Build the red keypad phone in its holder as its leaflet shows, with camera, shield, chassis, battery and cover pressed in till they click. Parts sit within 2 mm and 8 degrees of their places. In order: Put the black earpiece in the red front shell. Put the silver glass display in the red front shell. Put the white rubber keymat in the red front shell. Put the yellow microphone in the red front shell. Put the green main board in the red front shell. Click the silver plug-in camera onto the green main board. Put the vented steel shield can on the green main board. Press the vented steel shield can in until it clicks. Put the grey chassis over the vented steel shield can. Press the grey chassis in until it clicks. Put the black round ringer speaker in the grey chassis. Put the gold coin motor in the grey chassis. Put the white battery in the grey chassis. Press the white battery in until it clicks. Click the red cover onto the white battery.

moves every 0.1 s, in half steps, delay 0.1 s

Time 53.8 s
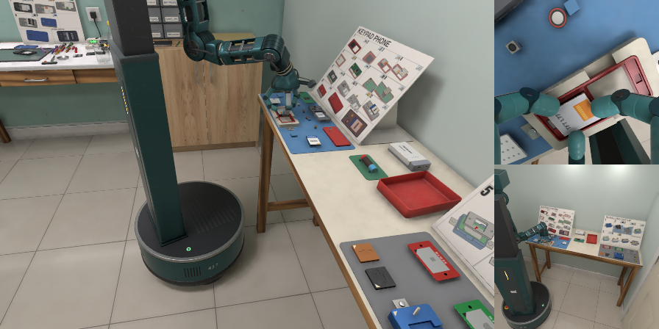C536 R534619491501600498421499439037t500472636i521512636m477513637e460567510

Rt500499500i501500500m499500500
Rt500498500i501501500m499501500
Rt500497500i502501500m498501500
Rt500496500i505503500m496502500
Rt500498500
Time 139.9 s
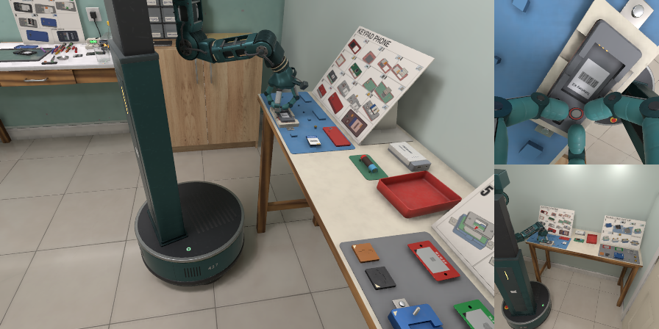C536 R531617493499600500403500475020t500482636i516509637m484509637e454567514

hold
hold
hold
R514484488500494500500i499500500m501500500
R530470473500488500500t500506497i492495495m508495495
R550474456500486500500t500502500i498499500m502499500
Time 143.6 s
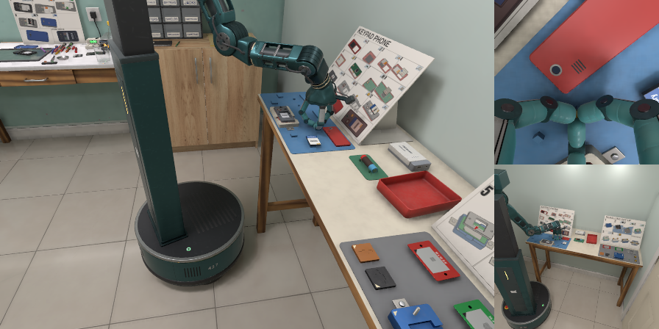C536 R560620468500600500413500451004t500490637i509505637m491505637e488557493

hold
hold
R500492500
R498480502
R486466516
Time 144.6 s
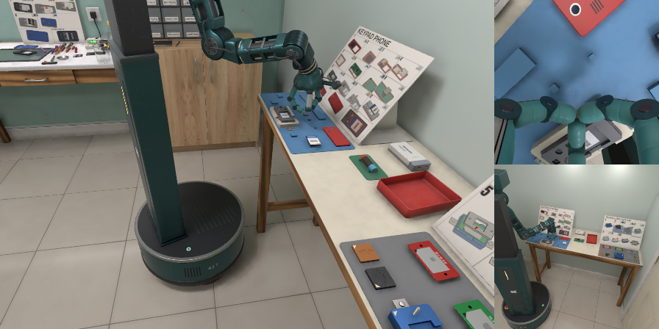C536 R549613481501600500413501451004t500490636i509505637m491505637e477563501

R441508566
R457514549
R478514526
R491512509
R500508500
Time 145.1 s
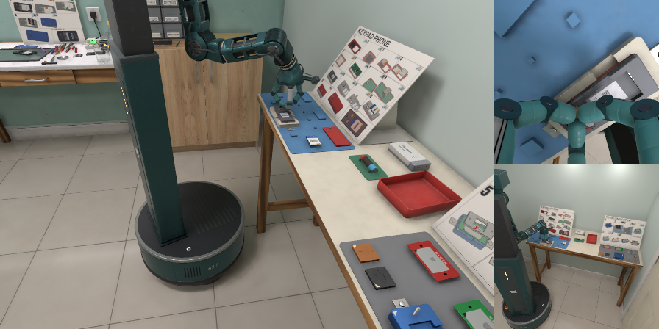C536 R537615494501600500413501451004t500490636i509505637m491505637e462567510

hold
hold
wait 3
R500502498
R498504500
R494506503
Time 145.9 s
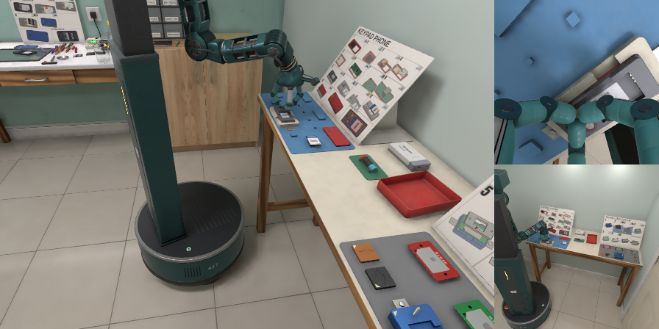C536 R537616494500600500413500451004t500490636i509505637m491505637e462567510

hold
hold
hold
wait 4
R498498498
R497496494
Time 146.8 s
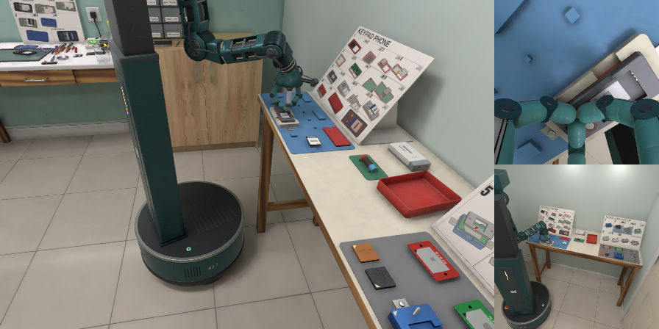C536 R537617494500600500413500451004t500490636i509505637m491505637e461567511

R497496496
hold
R503502504
R503504506
R503504504
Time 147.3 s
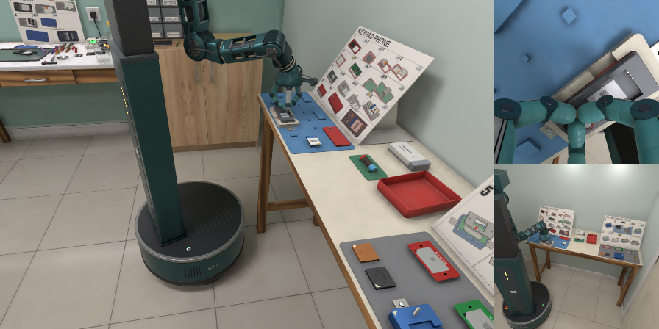C536 R536616493500600500413500451004t500490636i509505637m491505637e461567511

hold
R500500500
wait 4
R500502500
R500504500
hold
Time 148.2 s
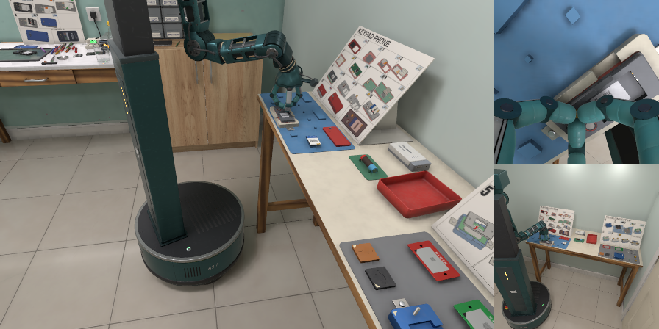C536 R537617494500600500413500451004t500490636i509505637m491505637e461567511

hold
hold
Rt500501499i497499498m503498498
Rt500499500i499500500m501500500
Ri501501500m499501500
Rt500498500i502501500m498501500
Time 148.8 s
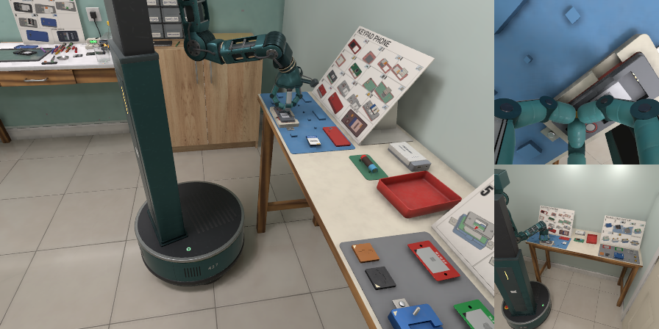C536 R537617494500600500413500451005t500489636i509505637m491505637e461567511

Rt500497500i503502500m497502500
Rt500494500i505503500m495503500
hold
hold
hold
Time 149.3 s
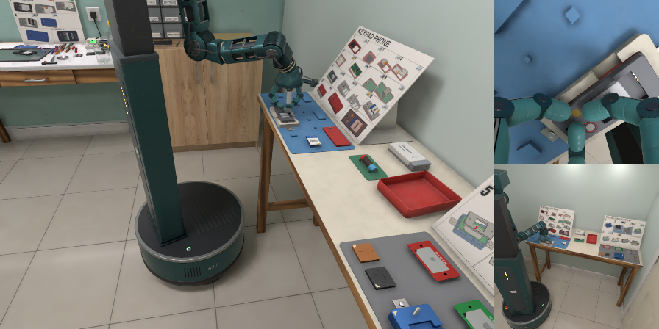C536 R537617494500600500413500451015t500484636i513508637m486508637e461567511

hold
R500498500
R500494500
R500494500
R500496500
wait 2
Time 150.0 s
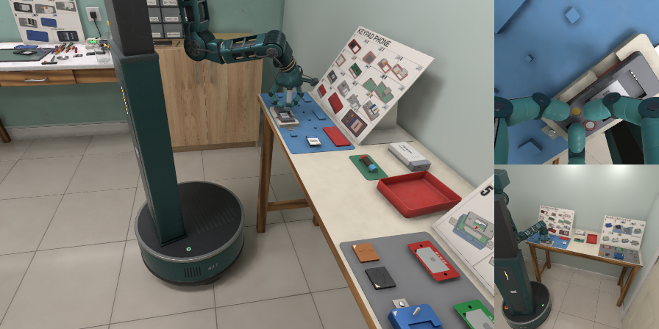C536 R537616494500600500413500451018t500483636i515508637m485509637e461567511

hold
R507480481500498500500t500495500i505503500m495503500
R514464457500496500500t500489500i510506500m491505500
R524468430500494500500t500487501i511507500m489506500
R529488413
R533498402500496500500t500496500
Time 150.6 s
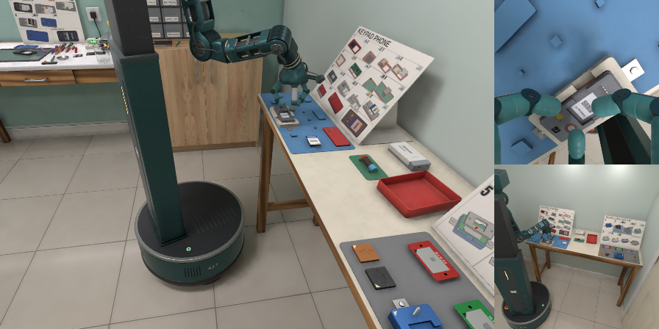C536 R540611484500600500414501448039t500471637i524514637m476514637e466566507

R533500400500494500500
R533498400498494500500
R533498402498496500500
R533500402498496500500
R532502404500494500500
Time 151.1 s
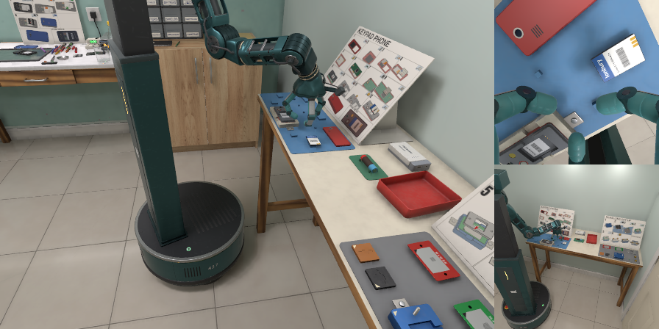C536 R548611458500600500417500445045t500469637i527515637m474515637e481559492

R524508421500494500500
R517514443
R510510470498498498500
R504502489498498498500
hold
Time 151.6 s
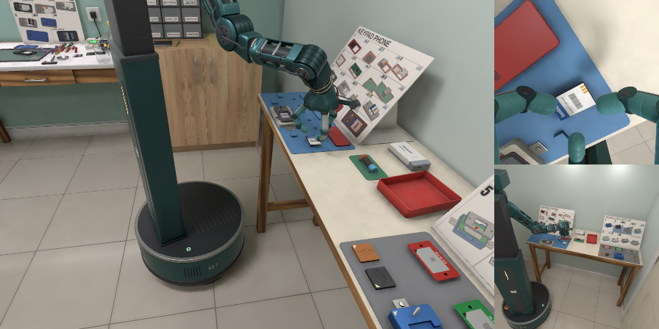C536 R553613443500600500419500442045t500469637i527515637m474515637e491549478

hold
hold
R500518502
R501534504
R501536504
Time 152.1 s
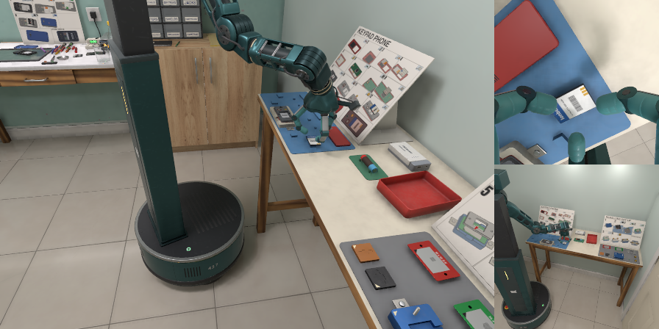C536 R553616443500600500419500442045t500469637i527515637m474515637e491549478

R500524502
R500512500
hold
hold
hold
Rt500503500i495497500m505497500
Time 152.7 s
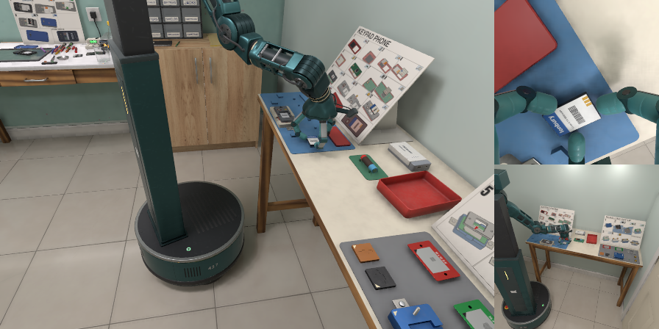C536 R553620443500600500419500442045t500469637i527515637m474515637e492549477

hold
Rt500505500
Rt500505500i495497500m505497500
Rt500501499i498499499m502499499
Rt500503497i496497497m506497496
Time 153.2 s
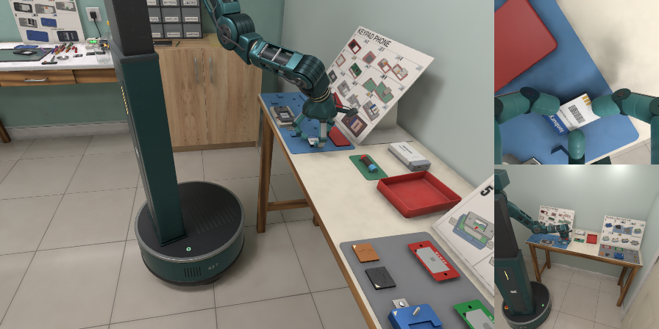C536 R553620443500600500419500442037t500472638i522513637m477513638e492549477

Rt500504497i494497496m507496495
R500502500t500503498i497498498m505497497
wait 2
R500492500m505497497
R499482504
R493468519500498500500
